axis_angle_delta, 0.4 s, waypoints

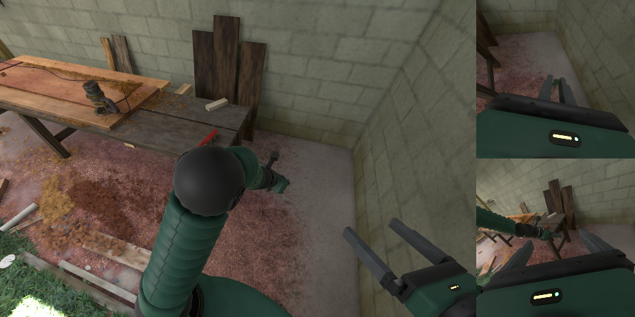R 392 -105 566, 63 71 -32, 71 -69 -12, 110. L 585 145 335, 69 -18 -70, -26 -97 0, 17. Base. Camera 100 40 969, 56 37 -74, 55 -83 0

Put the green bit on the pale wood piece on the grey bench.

right position: -0.1 0.0 0.0; rotation: -0.75 -0.58 -0.31 0.1
left position: 0.0 0.0 0.0; gripper: 0.0
base: 8.1 -0.4 5.7
